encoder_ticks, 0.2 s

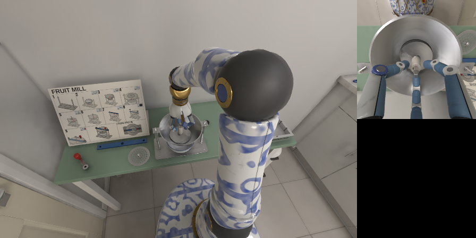R joints 0 13 9 116 -3 53 -50, 440 47 987, -1 0 -100, 51 86 -1, 35, tips 0 -26 146, 22 13 147, -22 13 147. Torso joints 528. Base. Head -11 50. Camera 16 137 1548, 63 -12 -77, -19 -98 0
2053,2191,2146,3364,2019,2645,1483,35,0,-26,146,22,13,147,-22,13,147,528,0,0,2048,1924,2617

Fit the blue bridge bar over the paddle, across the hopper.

2041,2173,2149,3315,2023,2712,1520,47,0,-32,146,28,16,147,-28,16,147,528,0,0,2048,1924,2617
